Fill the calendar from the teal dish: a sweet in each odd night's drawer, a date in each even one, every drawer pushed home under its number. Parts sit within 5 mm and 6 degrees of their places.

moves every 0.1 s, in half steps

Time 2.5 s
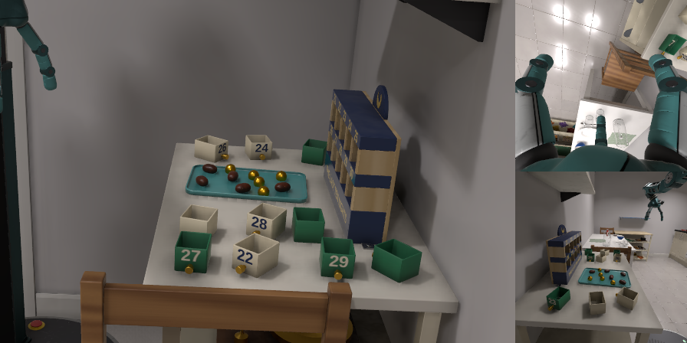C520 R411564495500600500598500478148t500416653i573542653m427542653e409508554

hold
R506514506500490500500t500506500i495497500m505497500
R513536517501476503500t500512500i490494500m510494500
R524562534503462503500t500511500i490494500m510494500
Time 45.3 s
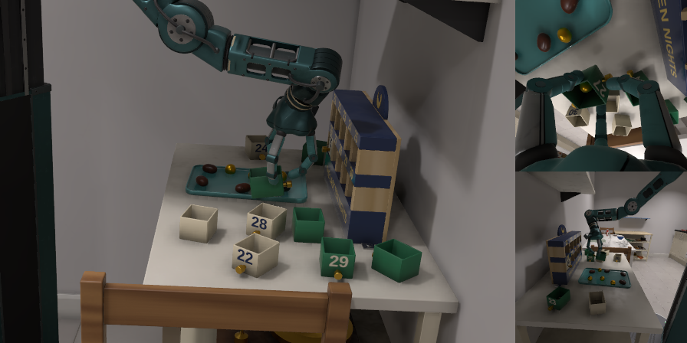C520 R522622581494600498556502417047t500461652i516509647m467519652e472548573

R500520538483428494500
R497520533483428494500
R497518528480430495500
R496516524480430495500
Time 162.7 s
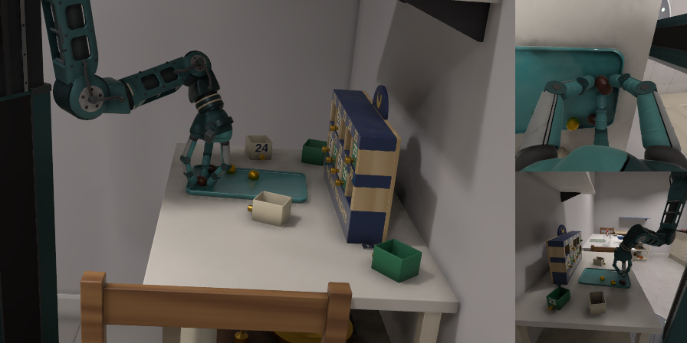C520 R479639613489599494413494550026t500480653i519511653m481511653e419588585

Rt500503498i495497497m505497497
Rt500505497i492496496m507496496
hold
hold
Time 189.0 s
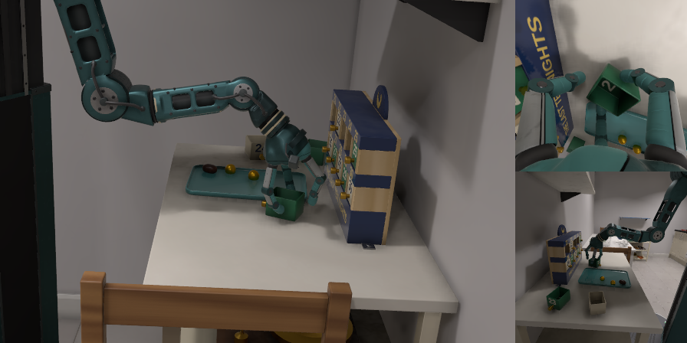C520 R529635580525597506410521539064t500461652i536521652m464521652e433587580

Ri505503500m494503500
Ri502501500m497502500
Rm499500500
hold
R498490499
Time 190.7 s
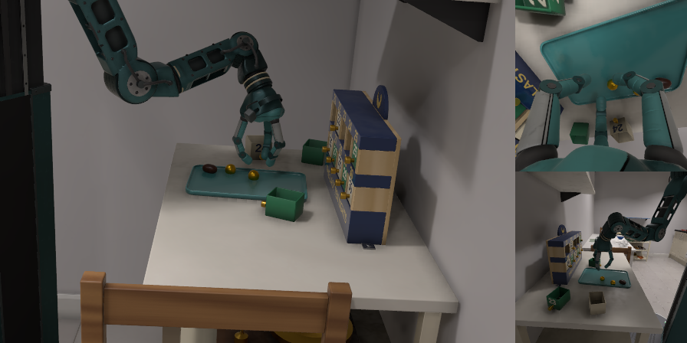C520 R510627621504600499433504574039t500474653i525514653m475514653e442581599

R481512544503516510500t500507497i491495496m509495496
R490508522t500499500i499499500m501499500
R495504509t500497501
hold
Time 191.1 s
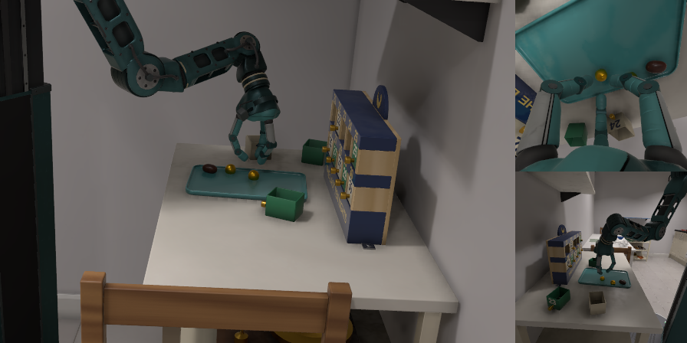C520 R508629628500600500439500579031t500476652i521512652m479512652e444580602

hold
hold
R500520500500502500500
R500540500
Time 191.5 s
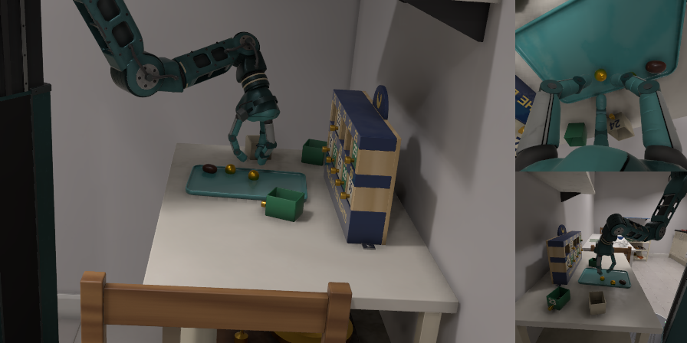C520 R508630628500600500439500579033t500475653i522513652m478512653e444580602

R500548500
R500540500t500503500i498499500m503498500
R500528500t500505500i496498500m505497500
R500518500500500500500t500505500i496497500
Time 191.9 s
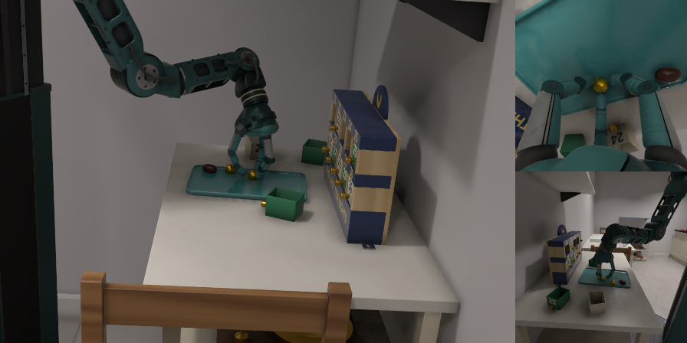C520 R508639628500600500439500580029t500478653i520512653m481511653e444580602

Rt500505500i496497500m505497500
Rt500505500i496497500m505497500
Rt500502499i498499499m503498499
Rt500505497i493496496m506496496
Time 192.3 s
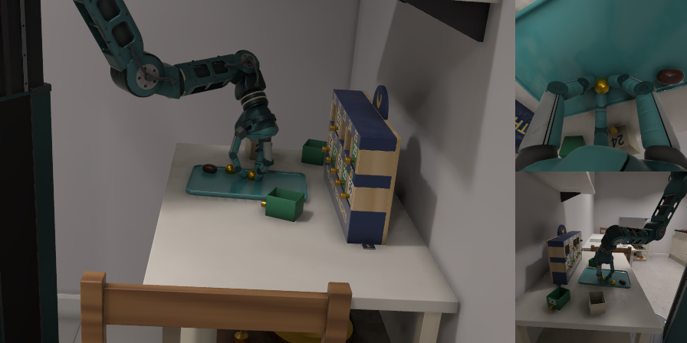C520 R508640628500600500439500580023t500481653i518510653m484509654e444580602

Ri492496496m507496496
Rm507496496
R500496500
R500480500
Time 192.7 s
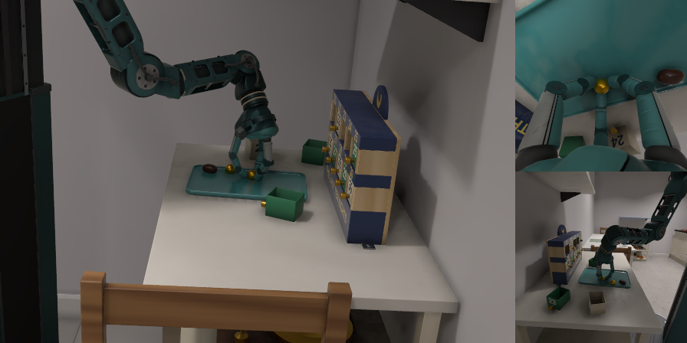C520 R508639628500600500439500580021t500481652i517510652m484509652e444580602

R502464494500502500500
R514458465500514500500
R527460427500526500500
R538466401500532500500
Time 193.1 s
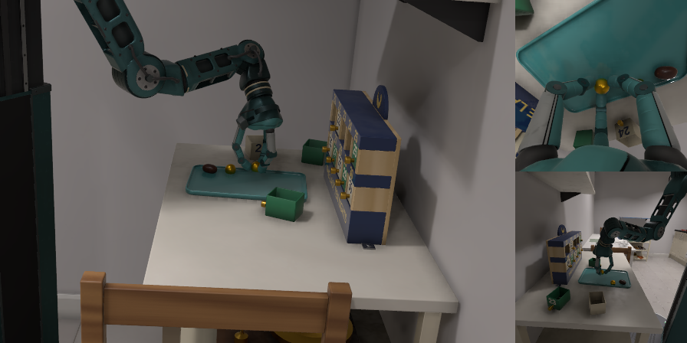C520 R510632621500600500447500585021t500481652i517510652m484509652e445580600

R542472390499534502500
R545474386497536501500
R544476388498536499500
R539482397498532499500
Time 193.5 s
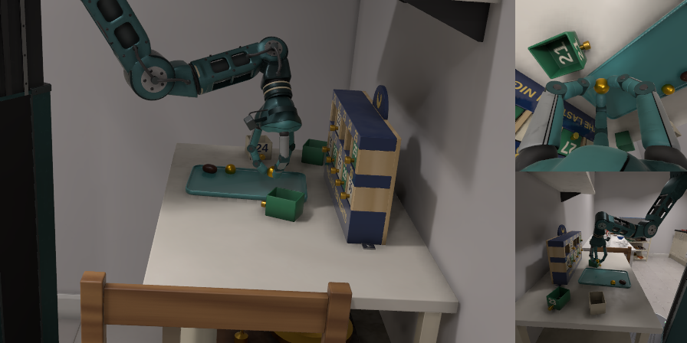C520 R519626598500600500469500595021t500481652i517510652m484509652e452578593

R535490410500528500500
R526494435500522500500
R517500455498516499500
R508500477498510499500
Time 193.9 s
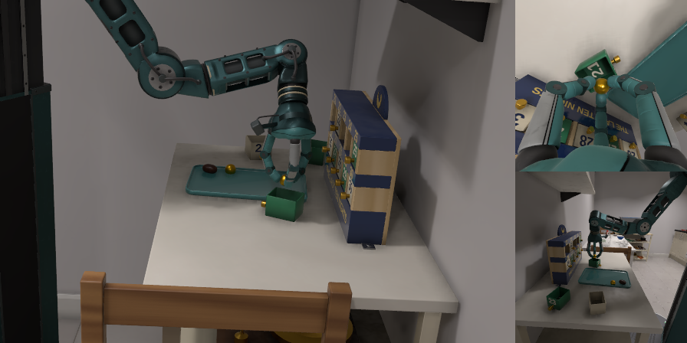C520 R524625583500600500485500599021t500481652i517510652m484509652e458575588

R503500491
hold
hold
hold
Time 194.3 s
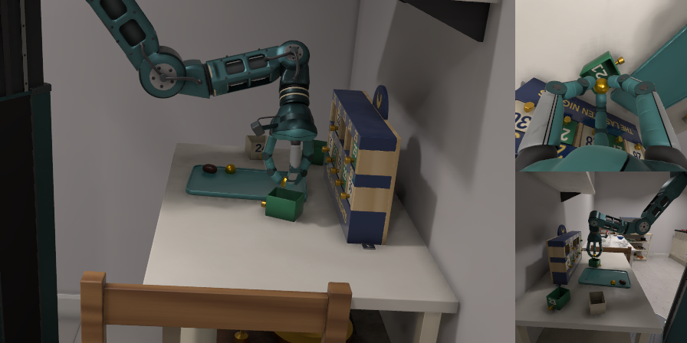C520 R525625582500600500488500599021t500481652i517510652m484509652e458575587

R500516500500498500500
R500532500
R498532499500498500500
R500518500t500504499i495497498m505497498
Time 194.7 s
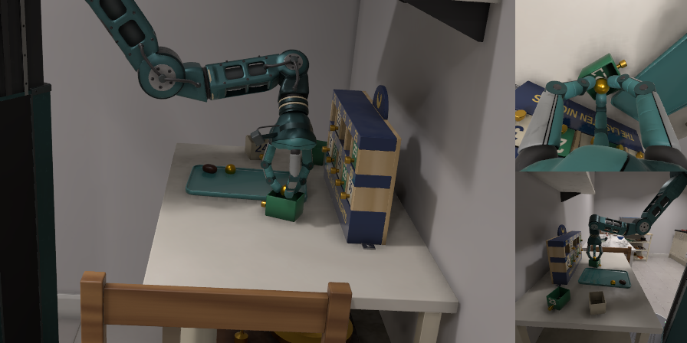C520 R525630582500600500486500599021t500481652i517510652m484509652e458575587

R500508500t500501499i498499499m502499499
Rt500499500i501500500m499500500
Rt500499500i501501500m499501500
Rt500498500i502501500m498501500
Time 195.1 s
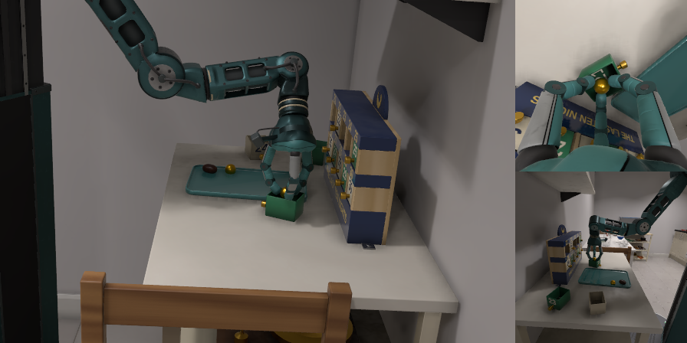C520 R525631582500600500486500599024t500480652i519511653m483510653e458576587

Rt500497500i502501500m498501500
hold
Rm498501500
R500498500t500496500i501501500m496502500
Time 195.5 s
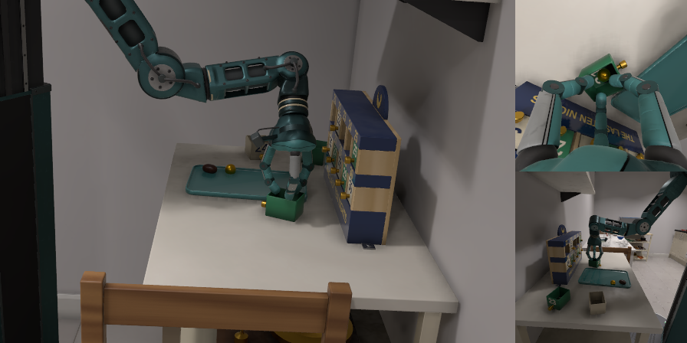C520 R525631582500600500486500599027t500478652i520512653m482510652e458576587

R500488500t500489500i506503500m490506500
R498478499t500482500i511506500m483510500
R490480503497500495500t500481500i514508500m483510500
R483486507496500488500t500486500i514508500m487508500
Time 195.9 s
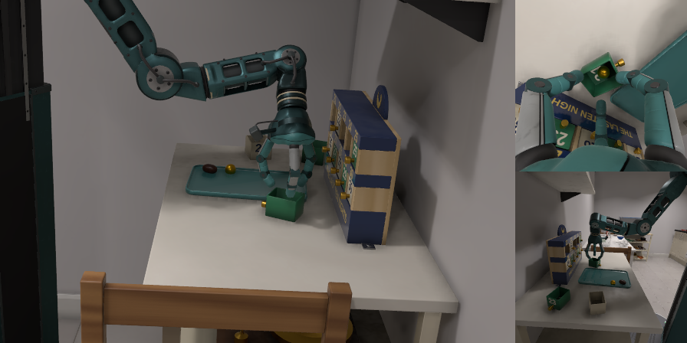C520 R524627582502600499486501599063t500458652i532519653m465520652e457576587

R473490510493500483500t500494500m493504500
R469490511493500483500
R468494512493500483500
R471496511493500483500
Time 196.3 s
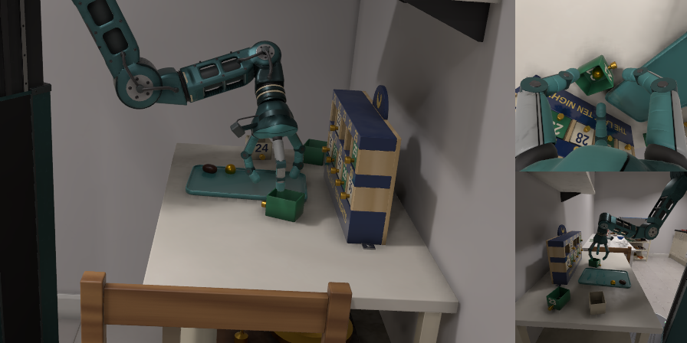C520 R518625585515599494487508599074t500455652i539523653m461523652e446582588

R478498509494500487500
R485500506496500492500
R492500504497500495500
hold
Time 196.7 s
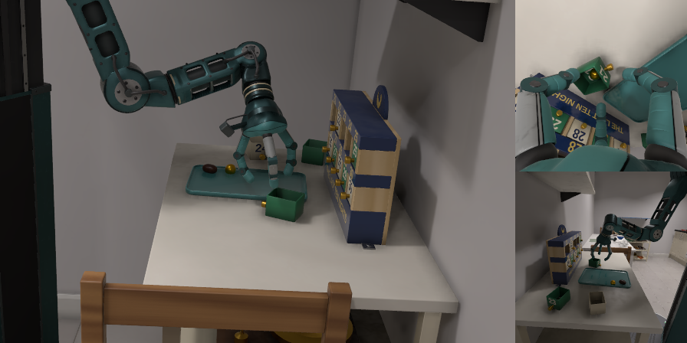C520 R516625586521597491487512599074t500455652i539523653m461523652e440584588

hold
hold
hold
R499520497
R499540497502502501500
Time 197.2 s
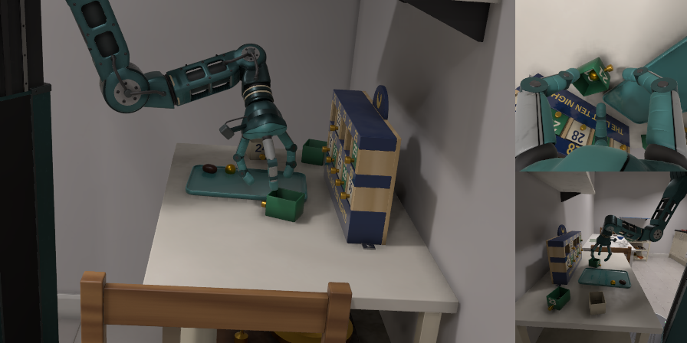C520 R515628585521597491487512599074t500455652i539523653m461523652e440584588

R498546499
R500538500
R500528500
R500516500
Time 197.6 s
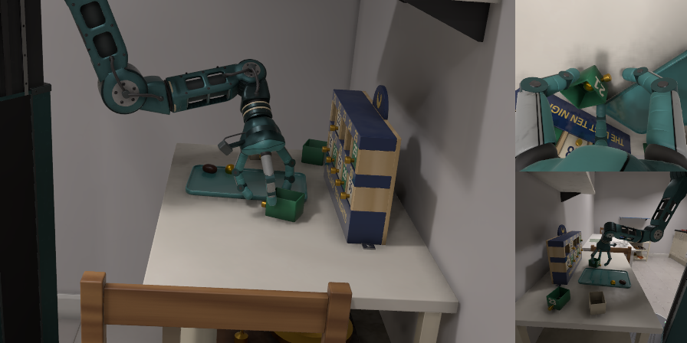C520 R515635585520598492488511599074t500455652i539523653m461523652e439585587

R500506500
R500502500
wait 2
Rt500502501i497499500m502499501
Rt500508501i493496500m507496501
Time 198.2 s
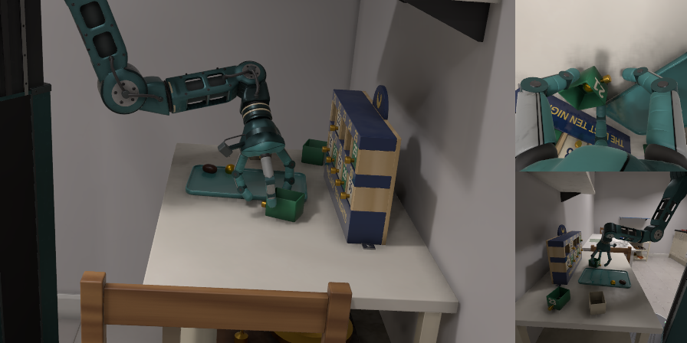C520 R515635585521598492488511599073t500455652i539522653m461523652e439585587

Rt500501500i498499500m502499500
Rt500506498i492495498m508495498
Rt500511497i486492496m514492496
Rt500515496i482490494m518490494
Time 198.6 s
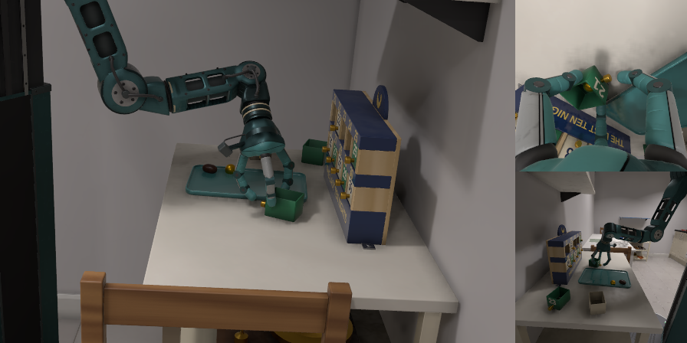C520 R516635585521598492488511599058t500460652i529517651m466519652e439585587

R500496500t500514497i488493496
R500484500t500515497i493496498m518490495
R503470505500498500500
R507454528499490497500
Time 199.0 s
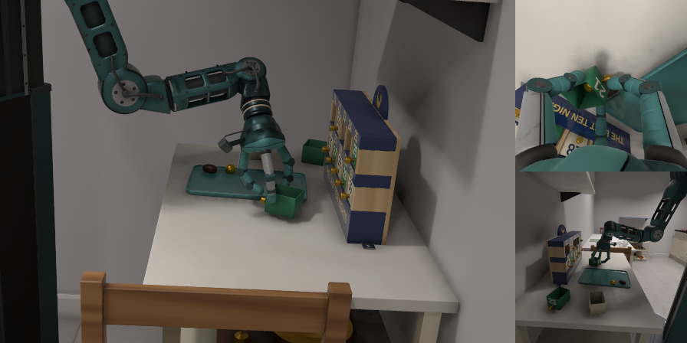C520 R516632586521598492488511599047t500462652i517510647m466519652e439584587

R512444557497484495500
R518438578496478492500
R519438587497476490500
R522438592499476491500t500513497i501501501m517490495
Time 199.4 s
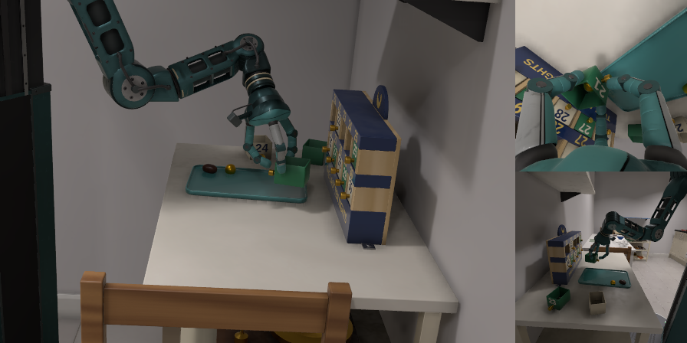C520 R519620600527596493475514596047t500462652i516509647m466519652e441583593

R522438592499476491500
R524440591499478491500
R524442591499478491500i501501500m516491495
R525448582501478492500t500512496
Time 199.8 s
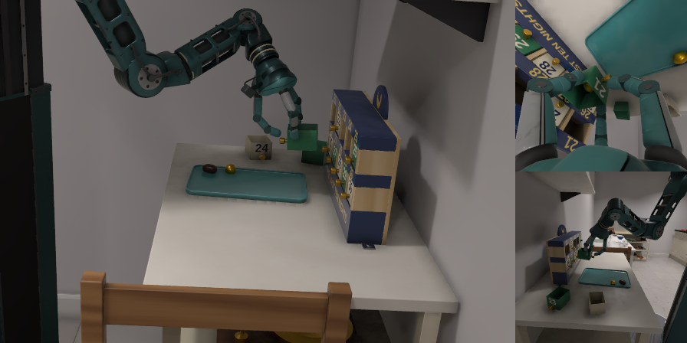C520 R524608619533594497461517590048t500462652i517510648m466519652e446579602

R524454572500480494500t500512497i502501501
R521468551500484494500i501500500
R516478533501490496500t500514496i499499499m518490494
R509490516501494498500i498499499
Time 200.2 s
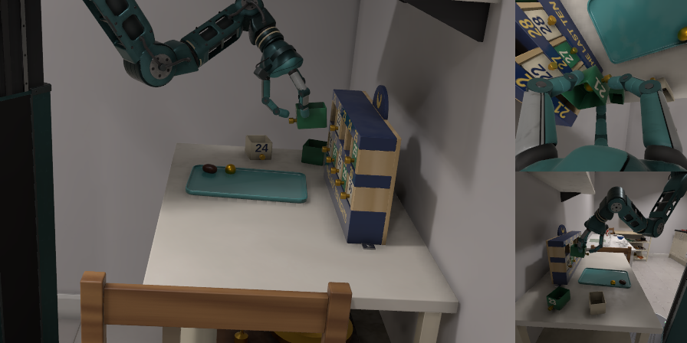C520 R529601630537593500451519585049t500462652i518510648m466519652e450575608

R504494508
Rm518490494
hold
hold
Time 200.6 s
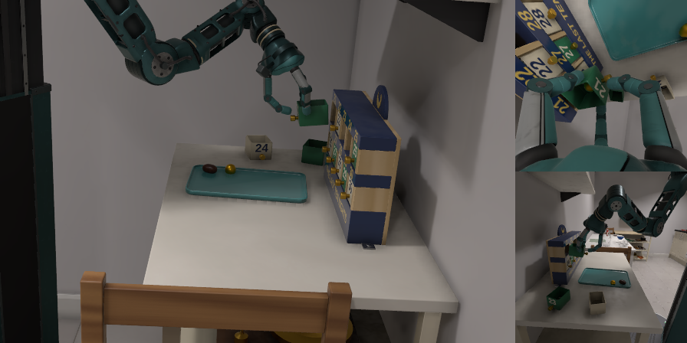C520 R529600631537593501450519585047t500462652i517510647m466519652e450574608

R504504499501498496500
R511506499501496492500
R515506499
R517504499
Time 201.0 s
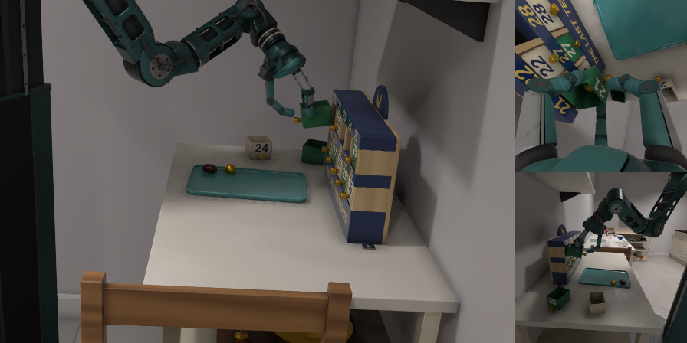C520 R531601631541591502450521584047t500462652i516510647m466519652e449575608

R515504501
R510508501
R511504499499500502500
R515498499501500504500
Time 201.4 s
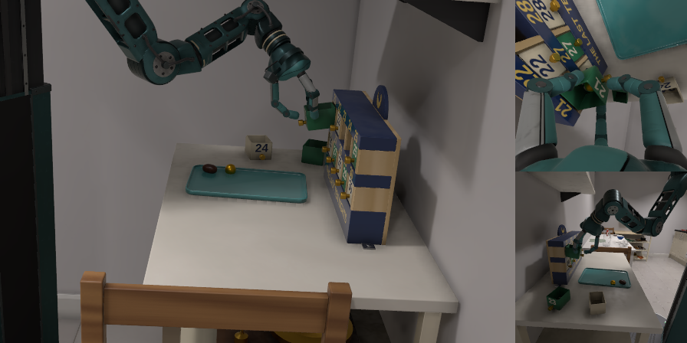C520 R534602631540592502449520584047t500462652i516510647m466519652e451574608

R523488499500500513500
R529484501498500518500
R535486503498500518500
R534492501500500513500m519491494
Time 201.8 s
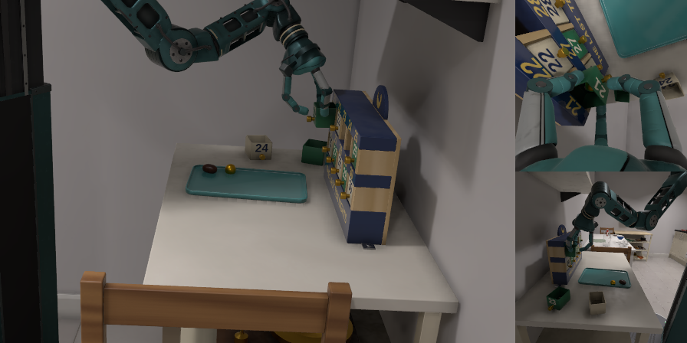C520 R540600632529596501447515584047t500462652i516510647m466519652e460567611

R521494501m519491494
Rm519491494
R498498499m519491494
Rm519491494
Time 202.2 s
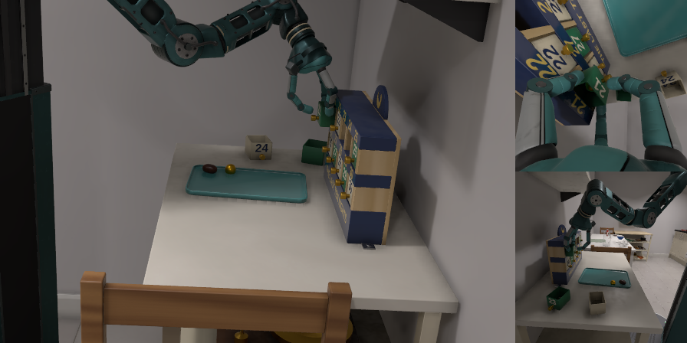C520 R541599632528596501447514584047t500462652i516510647m466519652e463564611

Rt500511497m514493496
Rt500504499m505498499
Rt500499500m499500500
Rt500499500i501501500
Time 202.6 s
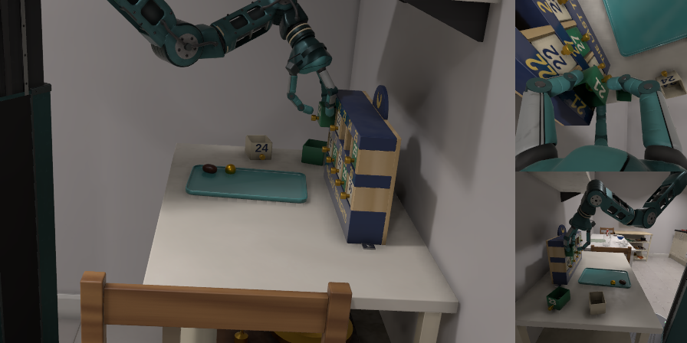C520 R542599632528596501447514584050t500460652i516510647m465520652e463564611

Rt500498500i502501500m499501500
Rt500498500i503502500m499501500
R500500500t500495500i508505502m495503500
Rt500494500i517510504m494503500
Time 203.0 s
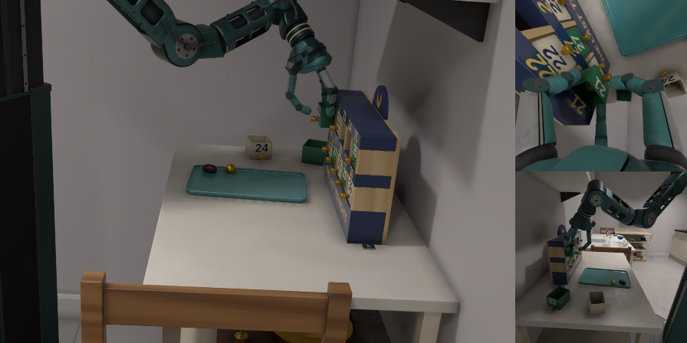C520 R541599632528596501447514584059t500456652i522513648m462522652e463564611

Rt500496500i517510504m496502500
Rt500499500i513507503m500500499
R494500500t500501500m501499500
R467500497i503502501
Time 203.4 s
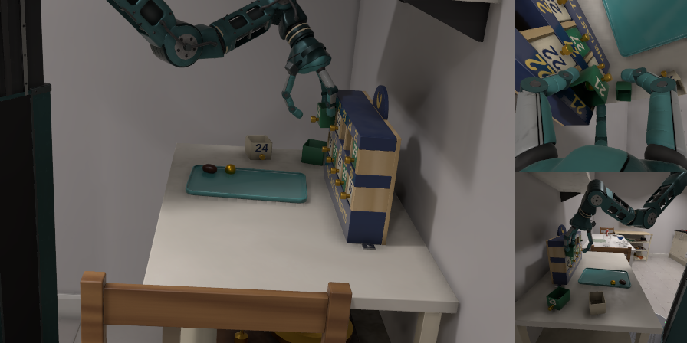C520 R541599632528596501447514584073t500454652i538522652m460523652e462565611

R439504494500502500500
R434522477499512502500
R448538461501522504500
R475536456501520504500
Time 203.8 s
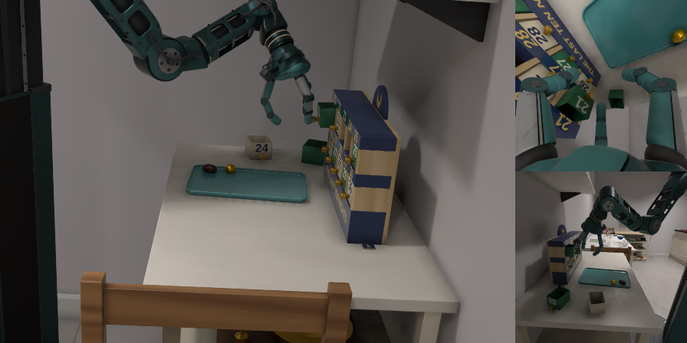C520 R529604626527596499456513589074t500454652i538522653m461523652e454572608

R499522460
R515510475
R522504493
R531498502
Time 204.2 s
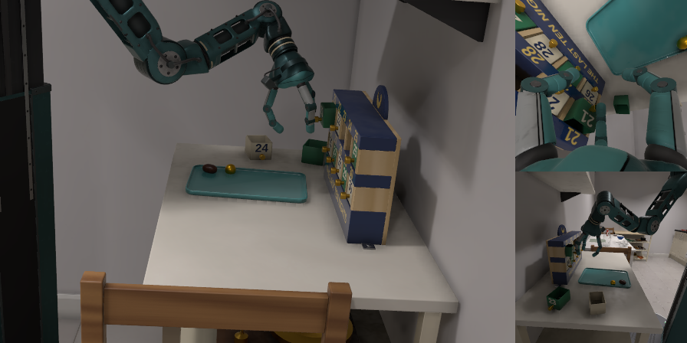C520 R532606622526597499457513589074t500454652i538522653m461523652e455573605

R537496504
R534498501
R523500499
R511500499
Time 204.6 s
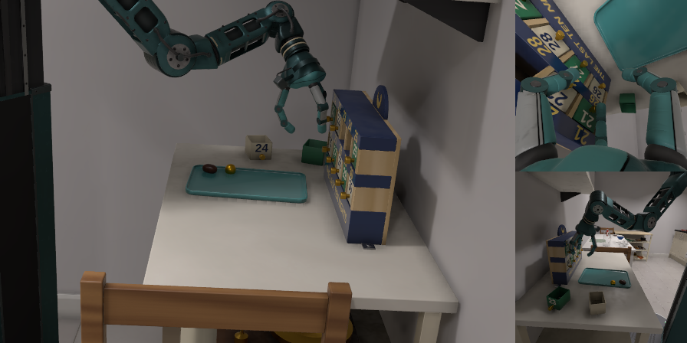C520 R538606622526597498457513589074t500454652i538522653m461523652e460569607

hold
R489498501
R481498500
R481500500
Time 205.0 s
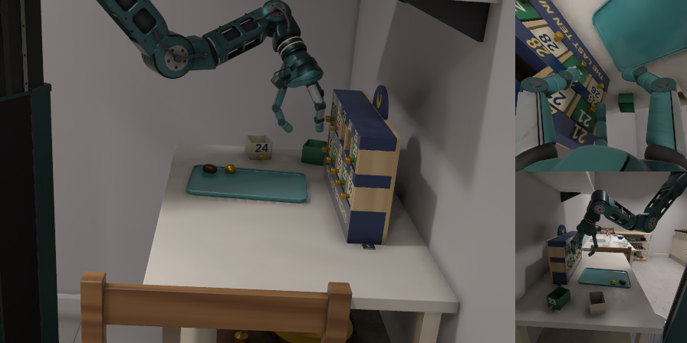C520 R535606623526597498457513589074t500454652i538522653m461523652e459570607

R488502498
R494500498
R498500499
hold
hold
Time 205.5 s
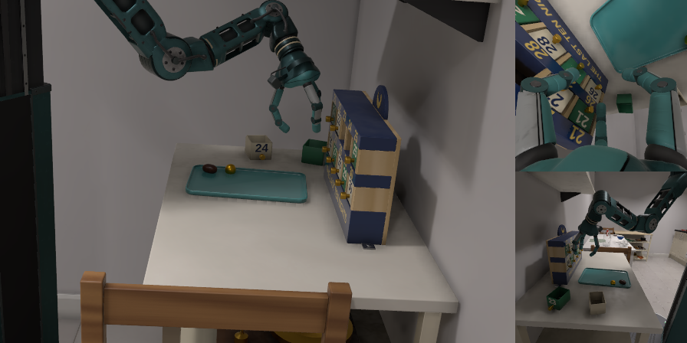C520 R534606622526597498457513589074t500454652i538522653m461523652e457571606

R475510504501492503500t500506500i495497500m505497500
R449520508503482505500t500511500i490494500m510494500
R420532513504474508500t500512500i489494500m510494500
R403536518505468510500t500512500i489494500m511494500
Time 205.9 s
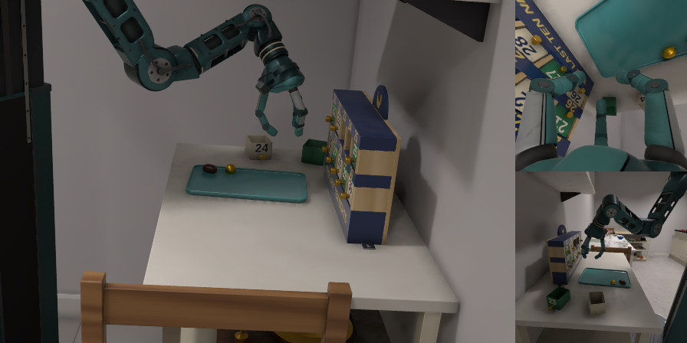C520 R523611625522597503445510583051t500466653i529517653m470517652e450576604

R390542518506464515500t500502499i497499499m502499499
R390542520504462514500t500506498i492495497m508495497
R392544520504462514500t500504500i497498500m504498500
R394546521502462513500t500503501m502499501
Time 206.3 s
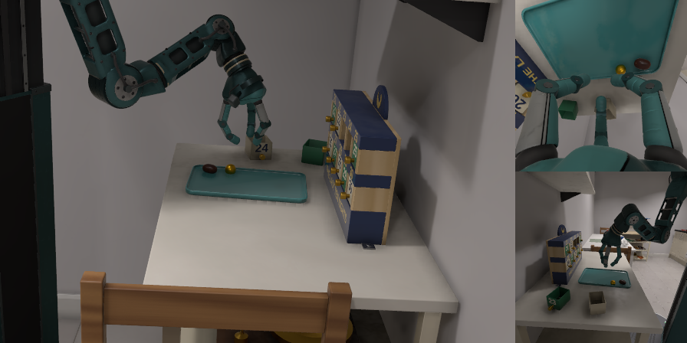C520 R500620629511599511424501565037t500473652i522513652m476514651e434585596

R403544518502466513500t500498501i501501501m498501501
R417540514500468513500t500505499i493496498m507496498
R439534511501476511500t500502500i500500501m501499500
R459526507501484509500t500504499i496497499m504498499
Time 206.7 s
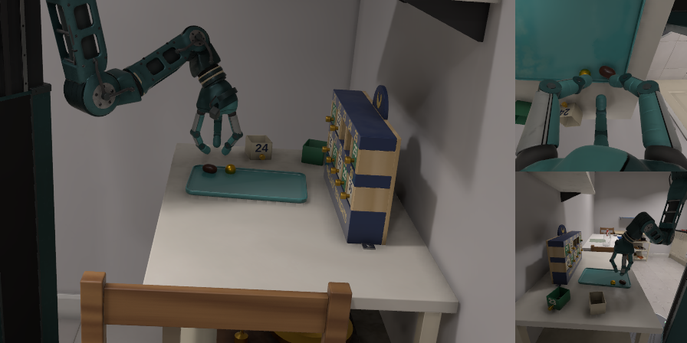C520 R484627632501599512413495549032t500475652i520512652m479512651e423588590

R480514504501492504500t500499501i503502501m498501501
hold
hold
R500500500
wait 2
